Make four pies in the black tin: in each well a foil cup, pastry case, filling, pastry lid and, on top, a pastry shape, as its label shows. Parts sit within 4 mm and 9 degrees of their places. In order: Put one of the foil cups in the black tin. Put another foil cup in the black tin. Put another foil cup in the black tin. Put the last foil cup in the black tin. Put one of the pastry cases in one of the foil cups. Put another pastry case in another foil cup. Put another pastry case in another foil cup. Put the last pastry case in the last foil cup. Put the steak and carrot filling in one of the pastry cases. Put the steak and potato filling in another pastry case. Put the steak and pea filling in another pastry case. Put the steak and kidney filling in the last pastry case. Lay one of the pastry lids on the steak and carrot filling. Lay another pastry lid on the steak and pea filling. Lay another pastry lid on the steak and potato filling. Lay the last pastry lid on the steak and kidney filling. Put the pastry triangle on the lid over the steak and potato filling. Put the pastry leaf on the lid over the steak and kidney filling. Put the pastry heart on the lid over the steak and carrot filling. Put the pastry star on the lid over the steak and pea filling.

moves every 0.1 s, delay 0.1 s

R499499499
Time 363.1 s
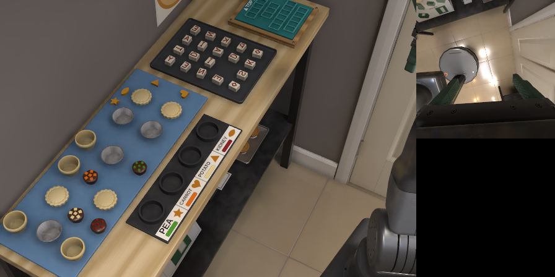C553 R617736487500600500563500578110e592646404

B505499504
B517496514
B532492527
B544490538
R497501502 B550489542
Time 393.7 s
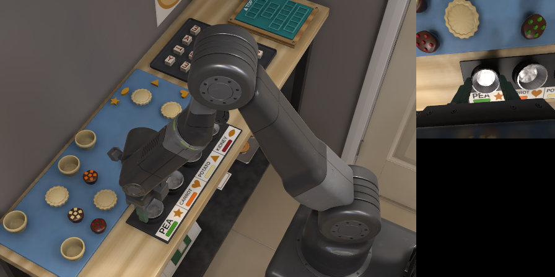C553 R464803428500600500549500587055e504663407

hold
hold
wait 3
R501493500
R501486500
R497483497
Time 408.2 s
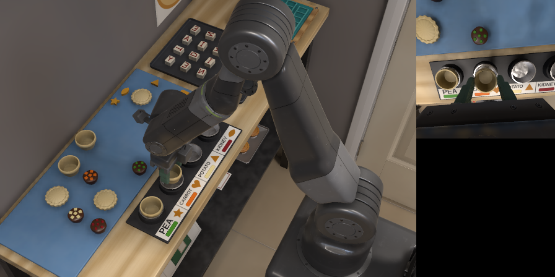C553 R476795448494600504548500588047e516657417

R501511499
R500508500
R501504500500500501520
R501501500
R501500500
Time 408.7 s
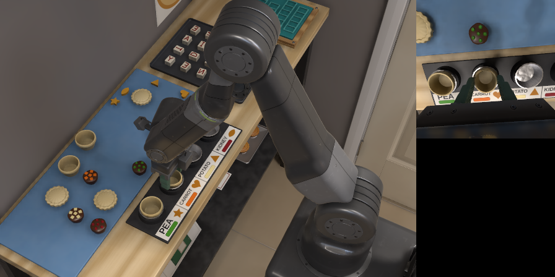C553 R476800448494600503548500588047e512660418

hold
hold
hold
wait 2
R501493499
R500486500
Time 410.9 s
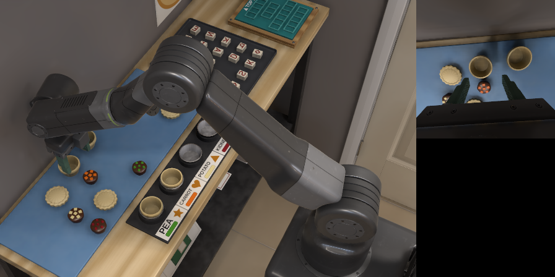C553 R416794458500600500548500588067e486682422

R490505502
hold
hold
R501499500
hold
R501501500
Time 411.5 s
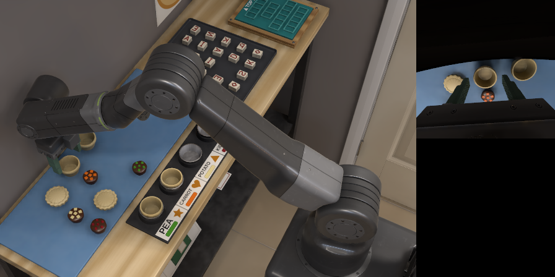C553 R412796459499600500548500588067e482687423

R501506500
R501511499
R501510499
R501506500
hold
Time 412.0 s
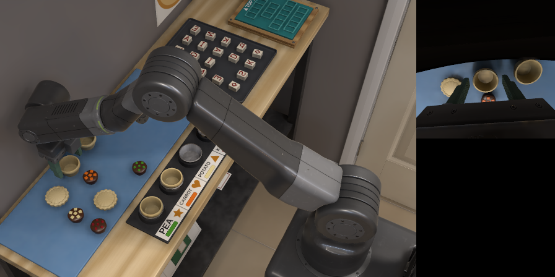C553 R412800458499600500548500588067e481689423

R501500500
R501499500500500500479
hold
hold
hold
hold
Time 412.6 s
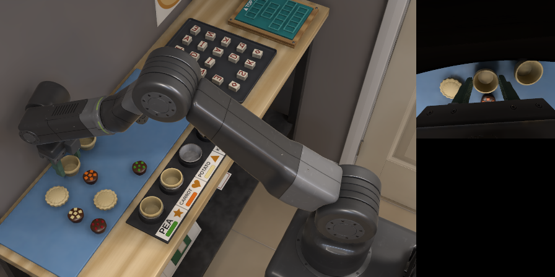C553 R412800459500600500548500588052e481690423

hold
hold
hold
hold
R501495500
R501490500
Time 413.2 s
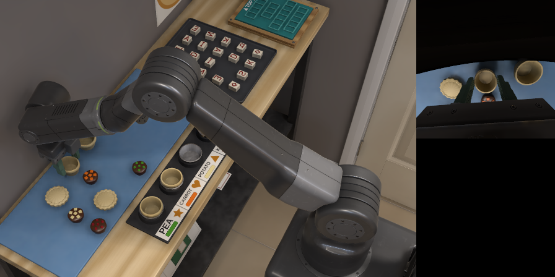C553 R412800458500600500548500588047e481690423

R501485500
R503481500
R511482501
R522485503
R534490505499501500500
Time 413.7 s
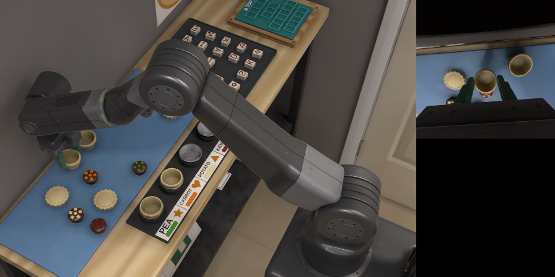C553 R415792459500600500548500588047e484685422

R543494506
R547497506
R548498506
R549499506
R549500506
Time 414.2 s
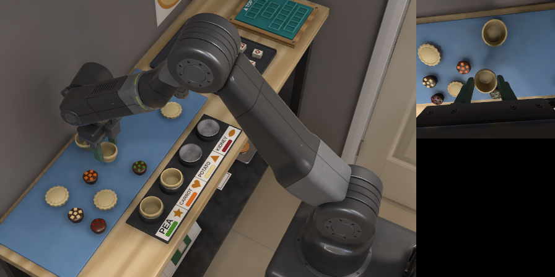C553 R439790462499600499549501587047e497672424

R549500506
R549499506
R548499506
R548499506
R547500506
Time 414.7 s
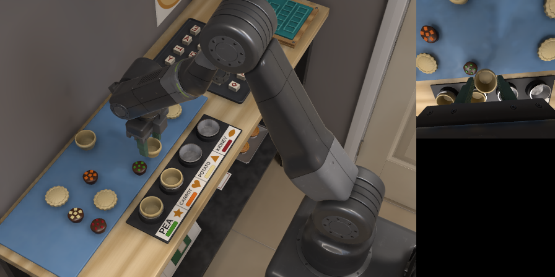C553 R465790465499600499549501587047e510662426

R544501506
R536503505
R529505503
R519506501
R510506501
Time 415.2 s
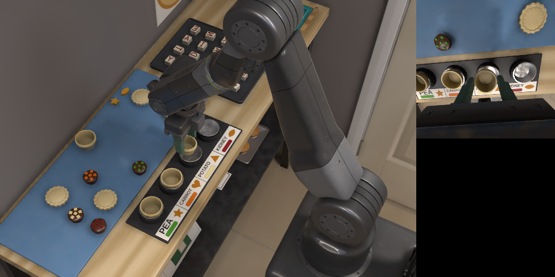C553 R485792468499600499549501587047e520658428

R504504500
hold
R501500499
hold
R501500500
R500505500
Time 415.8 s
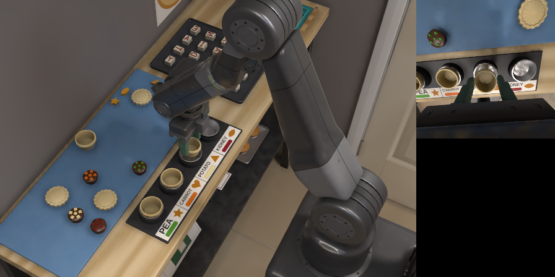C553 R487794468500600499549501587047e520658429

R500511500
R501513499
R501512499
R501508499
R501504499501500500519
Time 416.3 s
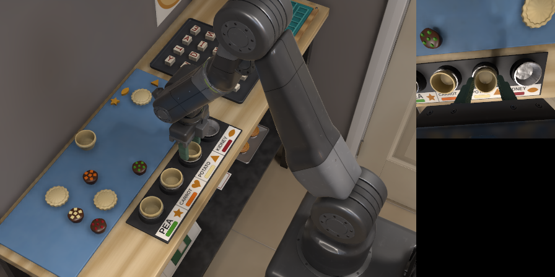C553 R487799468500600499549501587047e516661431

hold
hold
R501500500
hold
hold
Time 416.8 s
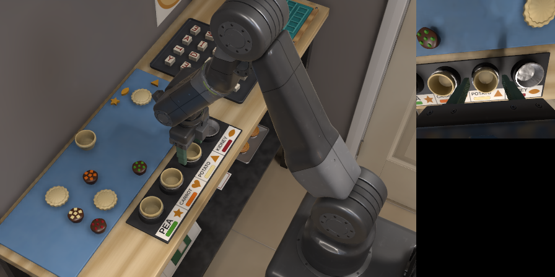C553 R487801468500600500549500587066e515661432

hold
R501493499
R499486499
R493485500
R484487502
R472491504
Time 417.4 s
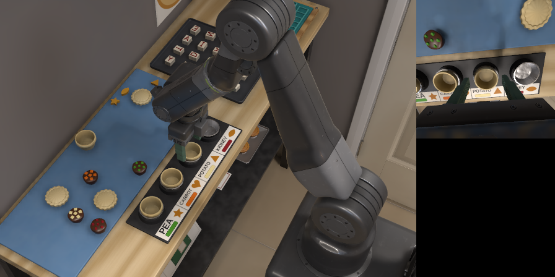C553 R485796468500600500549500587066e517660430

R462495505
R455497507500499501500
R451498508
R449499507
R448500507
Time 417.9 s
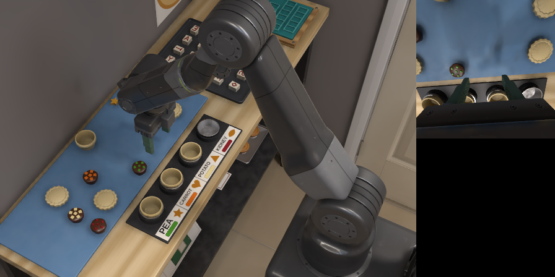C553 R464793472499600500548500588066e509665430

R448500507501500501500
R449499508
R451499507501500502500
R454500507
R462502506
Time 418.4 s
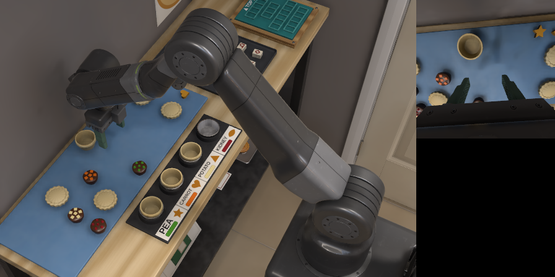C553 R435794476498600501548500587066e494677432

R470503504500500501500
R480504502
R489505501
R496503501
hold
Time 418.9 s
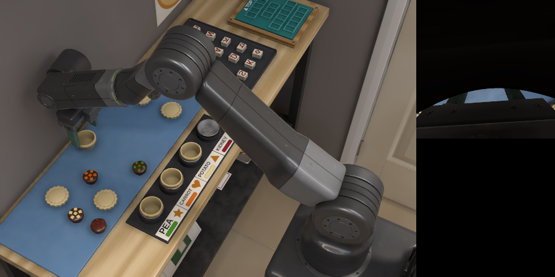C553 R420796478498600501549500587066e486687433

hold
hold
R501506499
R502512499
R502511499
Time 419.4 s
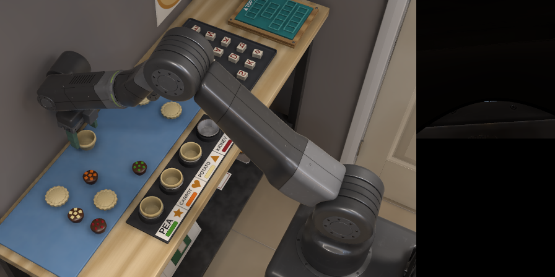C553 R420798478497600501549500587066e485688433

R501505499
R501502499
hold
hold
R501499500500500500480
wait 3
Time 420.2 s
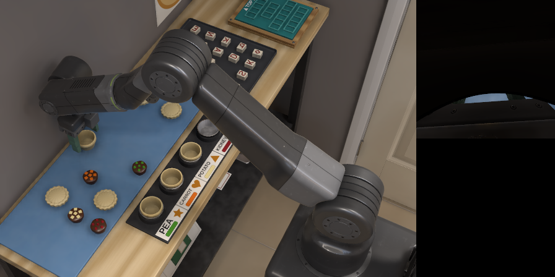C553 R420801478497600501549500587066e485689434

hold
hold
hold
hold
hold
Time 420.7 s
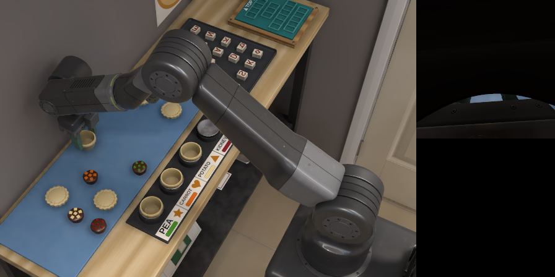C553 R420801478497600501549500587048e484689434

hold
R501496500
R501492500
R501488500
R502485500
R508482501
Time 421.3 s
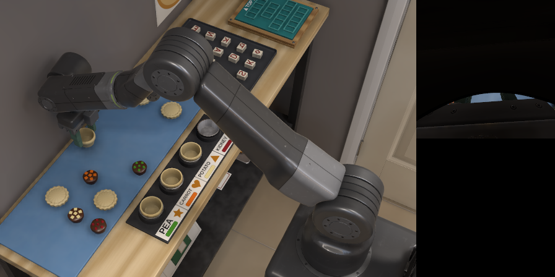C553 R420797478497600501549500587047e485688433

R518483502
R532487503
R542492504
R548495506
R551498507
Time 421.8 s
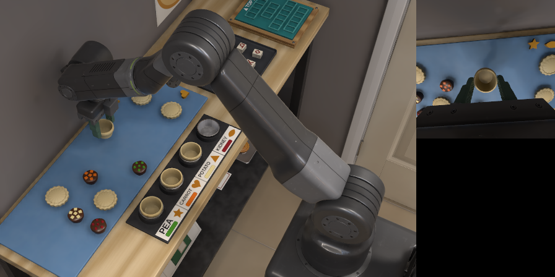C553 R435791480497600501549500587047e494678433

R552499506
R553500506
R553500506
R552499506
R552499506
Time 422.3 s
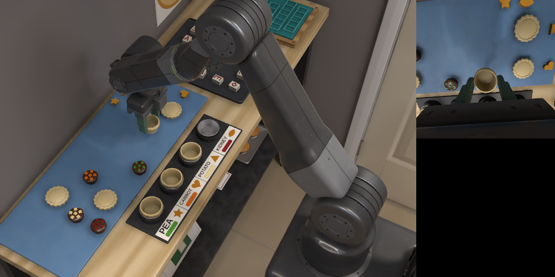C553 R464791484497600501549500587047e509667435

R552499506
R550500506
R547501505
R540503504
R531505503
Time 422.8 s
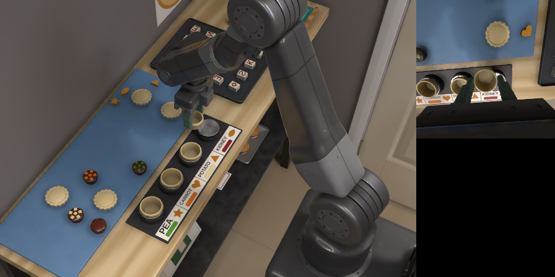C553 R491791487497600501549501587047e522660438

R520506502
R511506501
R505504499
hold
hold
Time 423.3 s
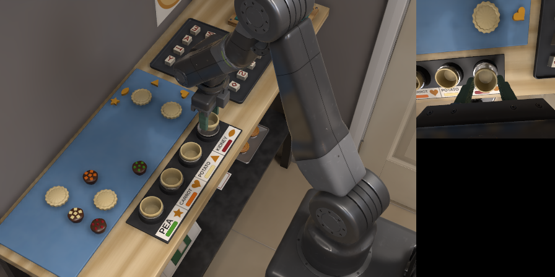C553 R498794488497600501549500587047e525660440

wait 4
R500500499
hold
R500499499
hold
R501500499
R501505499
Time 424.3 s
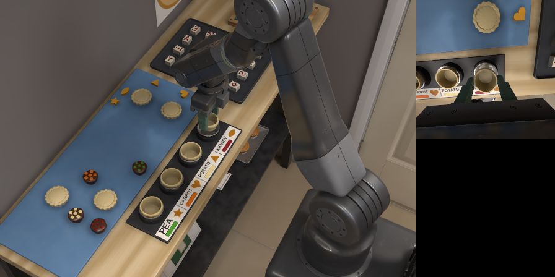C553 R498794488497600501549500587047e525660440

R501510499
R501512499
R501511499
R500508499
R500504499501500501519
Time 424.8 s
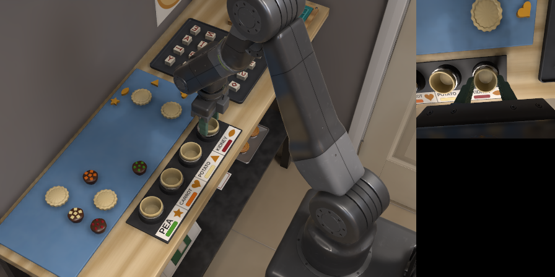C553 R498800488497600501549500587047e522662443

hold
R501500499500500500500
hold
hold
hold
